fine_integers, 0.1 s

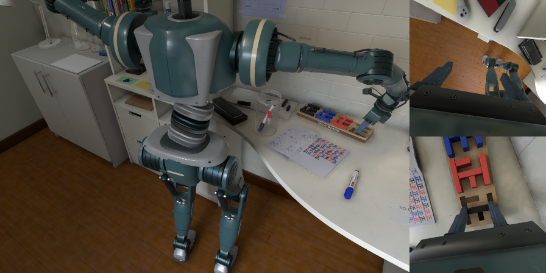R 386 -596 40, 13 30 -94, 92 -40 0, 47. L 313 337 354, 0 0 -100, 0 -100 0, 110. Base. Camera -684 -364 756, 71 33 -63, 38 -92 -5
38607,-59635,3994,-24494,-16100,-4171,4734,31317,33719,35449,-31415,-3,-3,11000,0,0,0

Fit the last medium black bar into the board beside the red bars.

38634,-59726,4012,-24505,-16098,-4176,3745,31309,33721,35451,-31416,-4,-3,11000,-3,6,1
